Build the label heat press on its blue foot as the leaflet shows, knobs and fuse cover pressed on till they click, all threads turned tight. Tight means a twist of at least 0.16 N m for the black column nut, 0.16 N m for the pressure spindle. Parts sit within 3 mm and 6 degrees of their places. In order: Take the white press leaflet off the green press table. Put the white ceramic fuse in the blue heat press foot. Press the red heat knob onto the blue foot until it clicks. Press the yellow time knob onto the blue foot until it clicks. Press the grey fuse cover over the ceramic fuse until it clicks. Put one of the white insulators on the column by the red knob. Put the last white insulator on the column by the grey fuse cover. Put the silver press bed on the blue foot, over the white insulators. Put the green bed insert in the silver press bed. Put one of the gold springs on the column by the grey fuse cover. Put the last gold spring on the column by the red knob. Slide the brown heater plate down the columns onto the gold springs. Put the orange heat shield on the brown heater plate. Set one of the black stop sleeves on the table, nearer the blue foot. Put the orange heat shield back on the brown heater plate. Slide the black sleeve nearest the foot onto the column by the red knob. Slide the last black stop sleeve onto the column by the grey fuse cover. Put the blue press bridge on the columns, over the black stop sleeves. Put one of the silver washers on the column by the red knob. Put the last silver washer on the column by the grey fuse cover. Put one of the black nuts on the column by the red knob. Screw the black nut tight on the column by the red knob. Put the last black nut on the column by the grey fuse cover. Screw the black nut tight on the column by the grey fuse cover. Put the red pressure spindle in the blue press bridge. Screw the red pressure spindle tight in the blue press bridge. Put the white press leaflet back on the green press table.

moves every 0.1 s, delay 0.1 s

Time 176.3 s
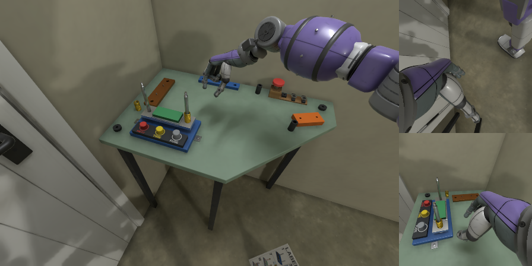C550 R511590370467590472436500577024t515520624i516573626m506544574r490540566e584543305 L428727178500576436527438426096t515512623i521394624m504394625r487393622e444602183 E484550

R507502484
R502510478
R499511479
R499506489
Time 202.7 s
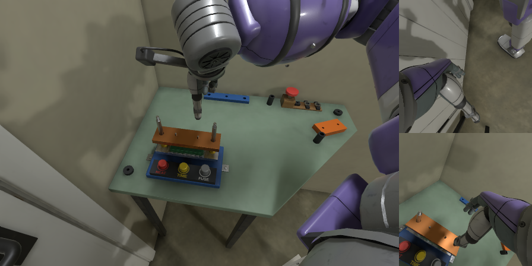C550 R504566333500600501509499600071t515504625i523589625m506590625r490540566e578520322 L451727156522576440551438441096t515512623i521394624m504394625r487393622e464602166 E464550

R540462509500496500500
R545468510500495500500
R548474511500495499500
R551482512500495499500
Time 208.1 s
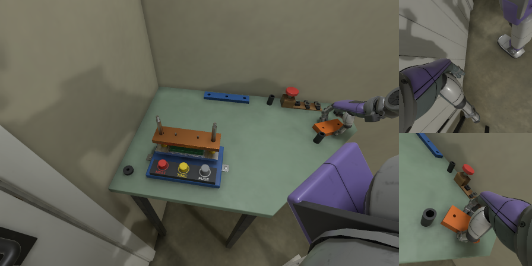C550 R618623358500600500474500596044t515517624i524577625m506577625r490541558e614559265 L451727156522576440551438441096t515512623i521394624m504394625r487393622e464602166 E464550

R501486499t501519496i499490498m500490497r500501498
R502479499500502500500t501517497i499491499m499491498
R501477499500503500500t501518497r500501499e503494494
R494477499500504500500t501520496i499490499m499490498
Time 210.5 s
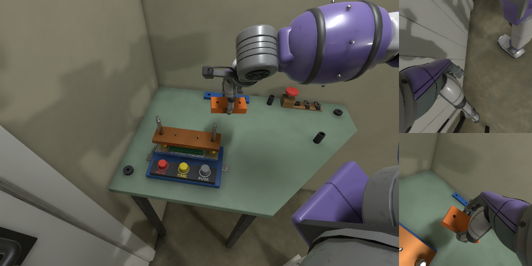C550 R516588348500600500504500600045t515516624i523576625m507576625r490543556e589525315 L451727156522576440551438441096t515512623i521394624m504394625r487393622e464602166 E464550

R449500482500504500500e439479532
R453502477500505500500i499488498e440485526
R459506471500505500500e442492520
R470508469500505500500e452498513
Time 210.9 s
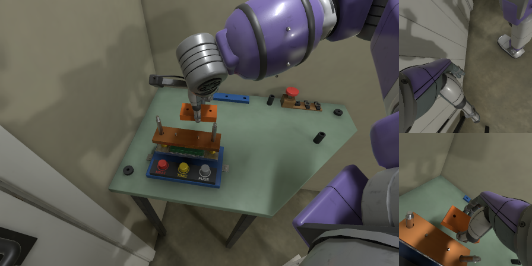C550 R498588340500600500510500599045t515517624i523576625m506576625r490543556e570519325 L451727156522576439551438441096t515512623i521394624m504394625r487393622e464602166 E464550

R484509471500504501500e466502507
R495508478500503501500
R500504490
hold
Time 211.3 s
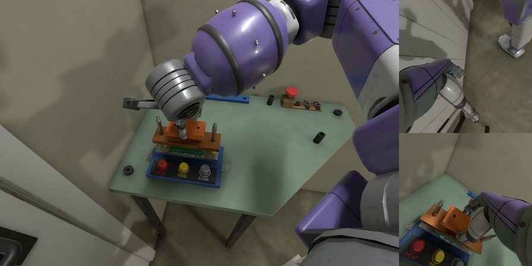C550 R491592330500600500516500599045t515517624i523576625m506576625r490543556e555519329 L451727156522576440551438441096t515512623i521394624m504394625r487393622e464602166 E464550

hold
R500503500
R500506500500500499500
R500508500
R500508500
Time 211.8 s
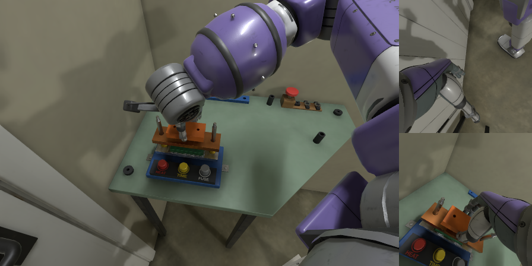C550 R491594330500600500516500599045t515517624i523576625m506576625r490543556e554520330 L450727156522576440551438441096t515512623i521394624m504394625r487393622e464602166 E464550

R500508500
R500508500
R500505500
R500502500
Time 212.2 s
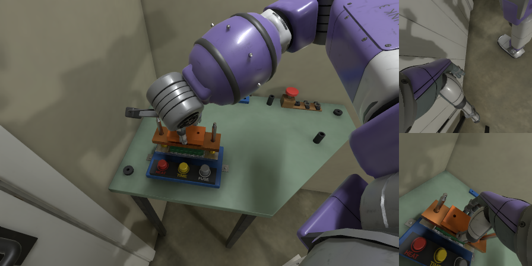C550 R491597330501600500516500599045t515517624i523576625m506576625r490543556e553522330 L451727156522576440551438441096t515512623i521394624m504394625r487393622e464602166 E464550

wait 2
Rt501517497i499492499m500492498
Rt500506500i500497500m500497500
Rt500499500i500501500m500501500
Rt500499500i500501500m500501500
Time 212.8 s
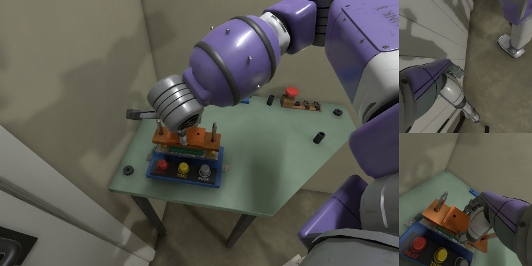C550 R491598330501600500516500599048t515515625i523577626m506577626r490543556e553523330 L451727156522576440551438441096t515512623i521394624m504394625r487393622e464602166 E464550

Rt500499500i500502500m500502500
Rt500498500i500502500m500502500
Rt500495500i500505500m500505500r500499502
Rt500493500i500508500m500508500r500499505
Rr500498506
Rr500498506
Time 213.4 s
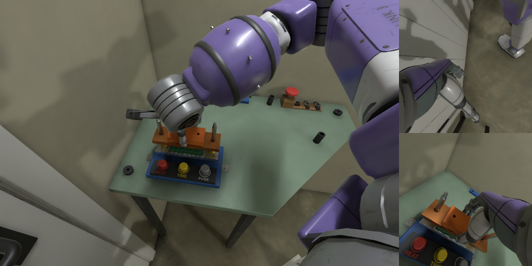C550 R491598330501600500516500599058t515510625i523583626m506583626r490542558e553523330 L451727156522576440551438441096t515512623i521394624m504394625r487393622e464602166 E464550

Rr500499505
hold
Rr500500502
hold
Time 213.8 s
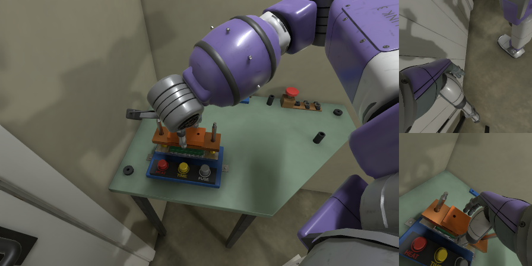C550 R491598330501600500516500599065t515507625i523587626m506587626r490540565e553523330 L451727156522576440551438441096t515512623i521394624m504394625r487393622e464602166 E464550

Rr500500501
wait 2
Ri500501500m500499500
Rt500496501i498506501m499488496
Rt500489500i495513500m499466479
Rt500484499i494516499m499461461
Rt500486498i494512498m500470460
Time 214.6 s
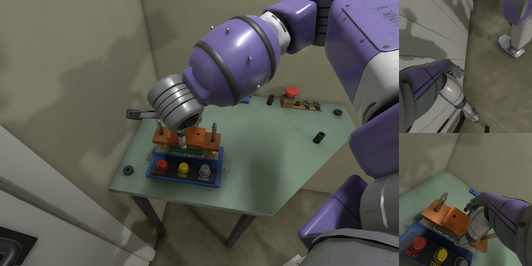C550 R491598330501600501516499599069t515499625i520597626m506570616r490540566e553522330 L450727156522576439551438441096t515512623i521394624m504394625r487393622e464602166 E464550

Ri498506498m500479468
Rt500497499i498502499m501496485
Rm501499492
hold
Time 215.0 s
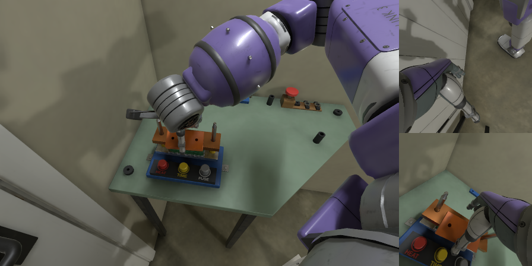C550 R491598330501600500516500599070t515488623i516603625m506544579r490540566e553523330 L451727156522576440551438441096t515512623i521394624m504394625r487393622e464602167 E464550

hold
hold
hold
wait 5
R501479507501497502500t500509502i499497501
